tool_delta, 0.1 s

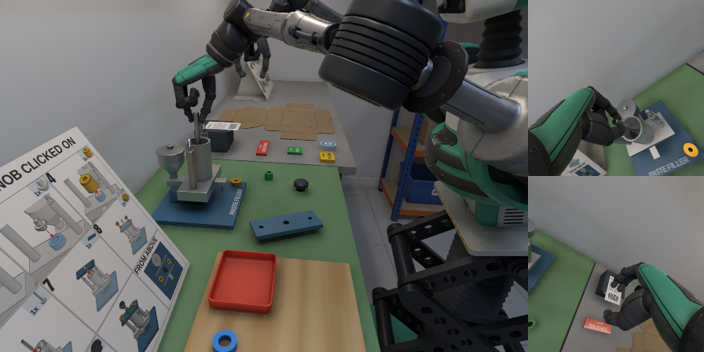R -30 151 927, 0 100 0, -96 0 27, 42, tips 15 18 124, 24 75 125, 6 76 125, -10 40 66, -22 39 59. L -142 202 668, -4 100 1, 99 4 -10, 0, tips 15 -35 124, 16 -57 125, 6 -44 70, -10 -40 61, -21 -40 55. Base. Camera 422, 1 46 89, 100 -2 0

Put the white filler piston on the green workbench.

R500500500500500500499t500500500i500500500m500500500r500501500l500501499 L500500498500500500499t501490497i501510496m500500497r500500498l500500498 B500500500
